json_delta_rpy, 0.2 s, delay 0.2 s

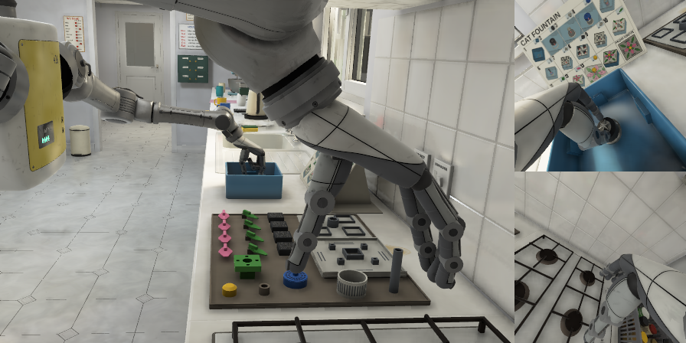R 547 -525 303, 0 0 -100, 98 -18 0, 104, tips 9 -10 133, 25 112 135, 6 113 135, -11 113 131. L 593 652 53, 0 -6 -100, -100 -5 0, 12, tips 15 -31 134, 16 -71 135, 7 -47 80, -11 -43 71. Base. Camera 397 -886 479, 13 96 -25, 99 -13 3

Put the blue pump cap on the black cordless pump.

{"left": {"position": {"x": -0.7, "y": -0.6, "z": 18.7}, "rotation": {"roll": 0.5, "pitch": 0.0, "yaw": 0.0}, "grip": 0.11}}
